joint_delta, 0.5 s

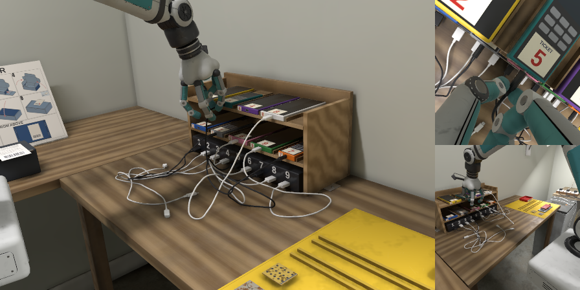R joints -16 20 93 -7 48 115, 674 148 177, 35 0 -94, -10 -99 -4, 29, tips 0 -10 148, -20 7 93, 4 8 147, -29 39 146, -46 -15 147. Torso joints 549. Base. Camera 165 -793 459, 45 83 -34, 86 -50 -7

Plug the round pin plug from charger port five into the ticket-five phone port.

R496506493490501504499t500503500i500500500m506486496r500500500l500500500
